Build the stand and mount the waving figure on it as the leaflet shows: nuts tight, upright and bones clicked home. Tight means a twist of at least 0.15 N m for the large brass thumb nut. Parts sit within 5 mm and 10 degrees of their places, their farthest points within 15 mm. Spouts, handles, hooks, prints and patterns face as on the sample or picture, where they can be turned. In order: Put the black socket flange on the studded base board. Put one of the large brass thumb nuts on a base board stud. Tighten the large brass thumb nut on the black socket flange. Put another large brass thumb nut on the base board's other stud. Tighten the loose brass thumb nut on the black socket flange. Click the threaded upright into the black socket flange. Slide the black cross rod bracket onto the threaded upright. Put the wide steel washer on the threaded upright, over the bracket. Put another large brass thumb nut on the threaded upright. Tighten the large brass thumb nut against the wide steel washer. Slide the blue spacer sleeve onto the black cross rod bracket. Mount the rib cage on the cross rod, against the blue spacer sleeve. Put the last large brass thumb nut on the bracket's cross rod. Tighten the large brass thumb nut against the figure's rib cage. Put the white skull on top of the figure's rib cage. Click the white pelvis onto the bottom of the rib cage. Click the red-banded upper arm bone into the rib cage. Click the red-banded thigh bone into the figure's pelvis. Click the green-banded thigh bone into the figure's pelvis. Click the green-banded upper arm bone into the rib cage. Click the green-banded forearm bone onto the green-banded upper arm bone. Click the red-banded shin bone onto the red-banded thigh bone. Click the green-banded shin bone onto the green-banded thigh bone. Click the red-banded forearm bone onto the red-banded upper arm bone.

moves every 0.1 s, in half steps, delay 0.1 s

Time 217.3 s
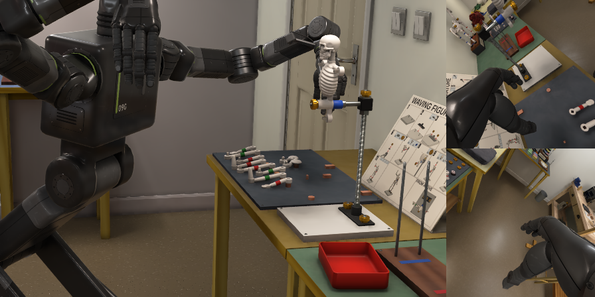C514 R465545550500600500510500401096t515488623i521606624m504606625r487607622l472604602e393533566 L563596740494600500483499599080t515501624i524406625m506406625r490460566l478461560e503574806

L469570601500504500500
L469570599
L469572599502502498500
L469574599499502496500
L468574595499502496500e458458515
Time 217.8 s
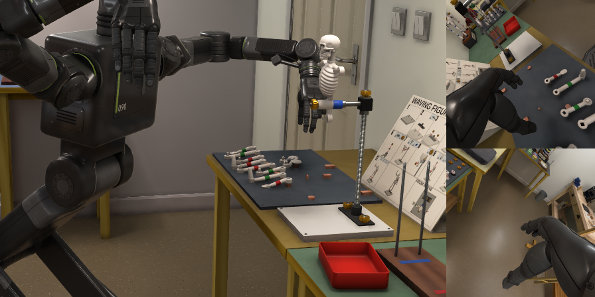C514 R465545550500600500510500401096t515488623i521606624m504606625r487607622l472604602e393533566 L555615767494600500485499599080t515501624i524406625m506406625r490460566l478461560e485558817

L469572591501502496500e471472508
L471568582501502496500e481484506
L473566573502502498500e490490502
L480554558501502496500
L482550541502502498500
